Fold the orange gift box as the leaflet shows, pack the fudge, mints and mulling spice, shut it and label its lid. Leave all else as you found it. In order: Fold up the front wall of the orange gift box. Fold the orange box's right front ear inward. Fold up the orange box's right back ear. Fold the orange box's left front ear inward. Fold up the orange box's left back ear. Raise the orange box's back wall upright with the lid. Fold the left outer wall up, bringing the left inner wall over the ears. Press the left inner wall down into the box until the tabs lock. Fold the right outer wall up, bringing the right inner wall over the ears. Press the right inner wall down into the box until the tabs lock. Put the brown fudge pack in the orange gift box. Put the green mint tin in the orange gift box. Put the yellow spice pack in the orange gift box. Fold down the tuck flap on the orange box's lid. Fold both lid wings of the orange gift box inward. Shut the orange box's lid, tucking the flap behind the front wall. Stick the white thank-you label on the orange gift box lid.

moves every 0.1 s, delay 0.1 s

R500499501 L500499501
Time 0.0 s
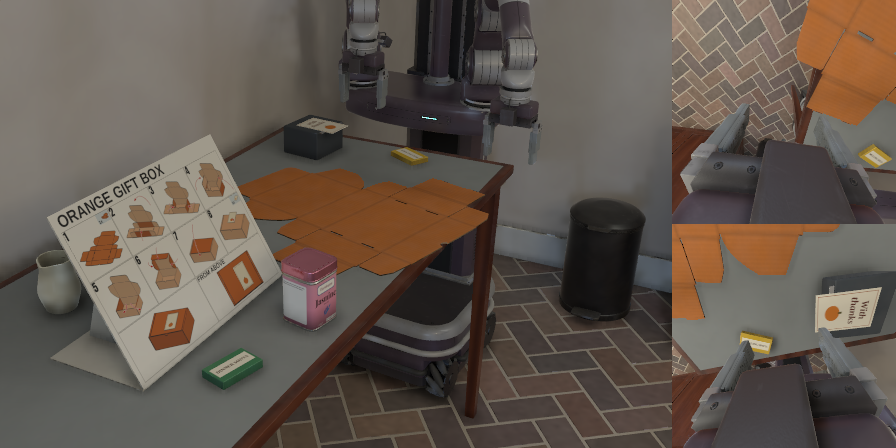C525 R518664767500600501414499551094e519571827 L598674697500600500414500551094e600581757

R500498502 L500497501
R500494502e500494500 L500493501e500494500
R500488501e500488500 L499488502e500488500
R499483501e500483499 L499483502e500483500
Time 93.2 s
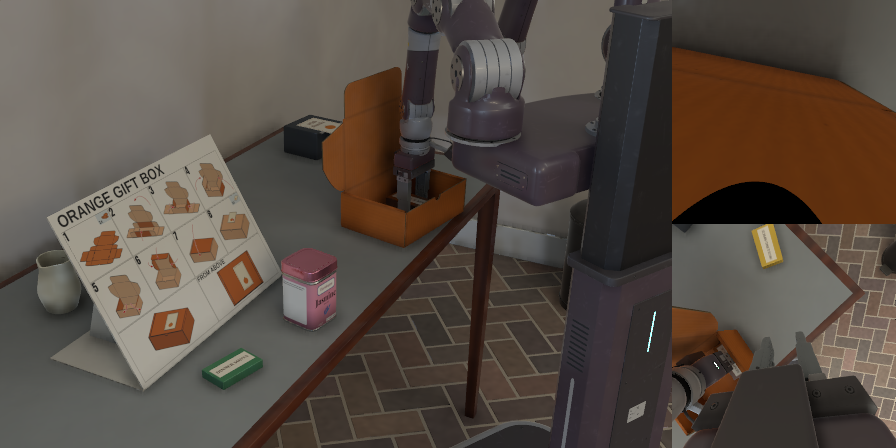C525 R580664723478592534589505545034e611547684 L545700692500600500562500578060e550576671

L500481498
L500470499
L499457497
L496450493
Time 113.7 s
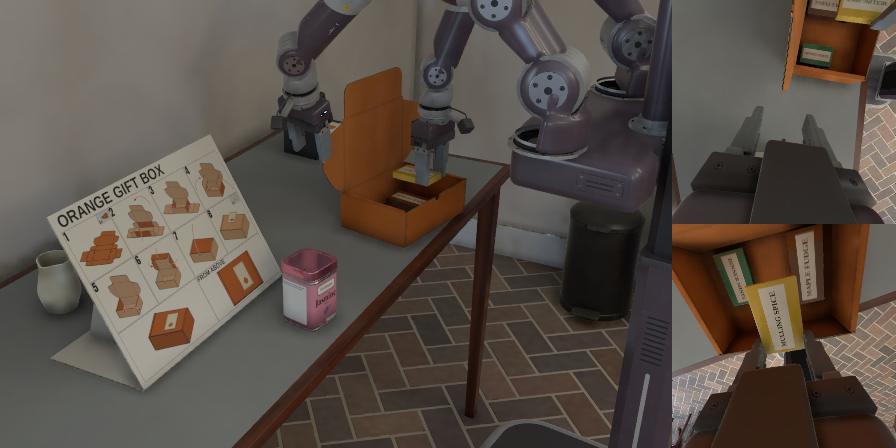C525 R552675669500600500563500578055e583555666 L490653649513593534578512438057e531553608

hold
hold
hold
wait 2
R502500501 L502499501
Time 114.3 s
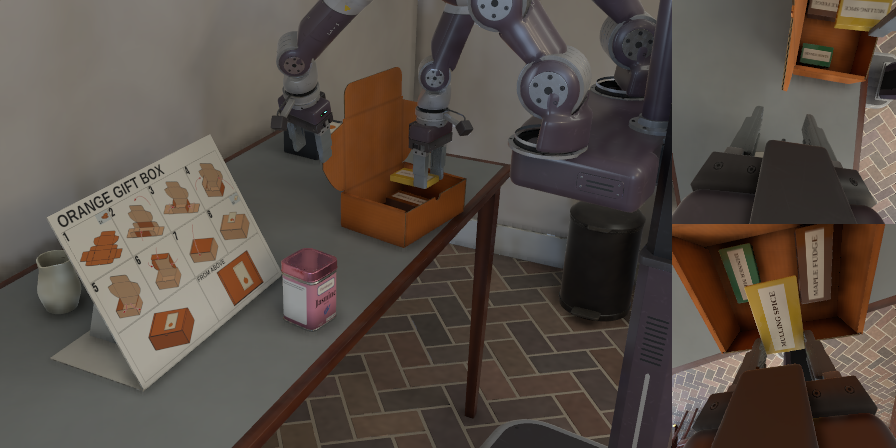C525 R551675668501600500561500579055e582555665 L490653649513593534578512438057e531553608

hold
hold
hold
R501506501
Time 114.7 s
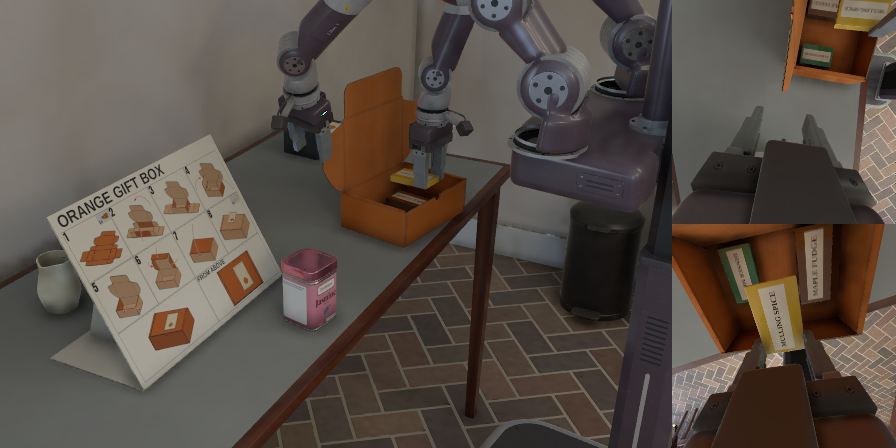C525 R551676668501600500561500579055e582556665 L490653649513593534578512438057e532553608

R501515502500501501500
R501526503
R502533503500501501500
R501535502
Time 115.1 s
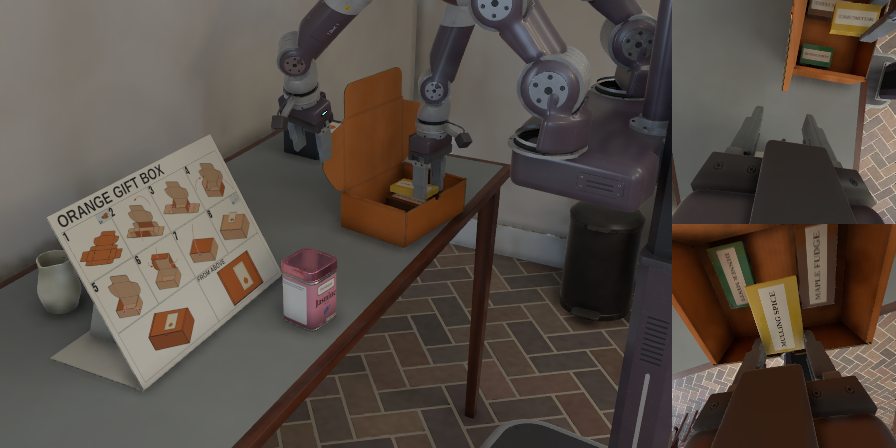C525 R551684669500600500562500579055e579561666 L490653649513593534578512438057e532553608

R501533501
R501526500
R501519500
R499512502
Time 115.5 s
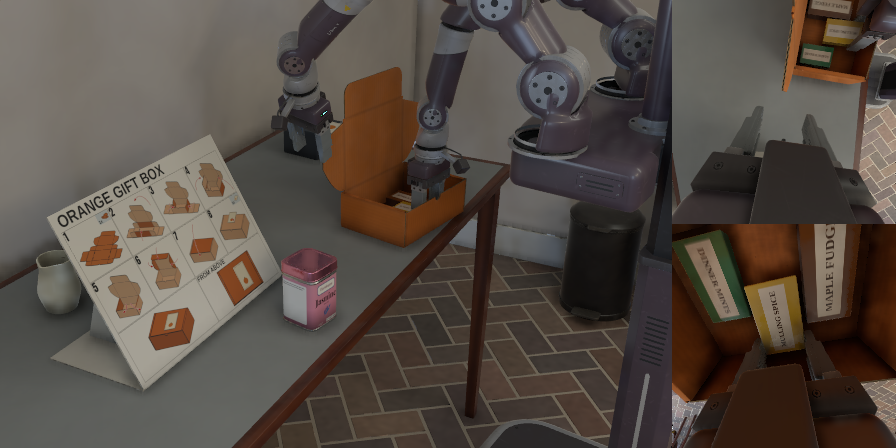C525 R551697669500600500562500578055e575573667 L490653649513593534578512438057e532553608

R496507504
R497503504
hold
hold
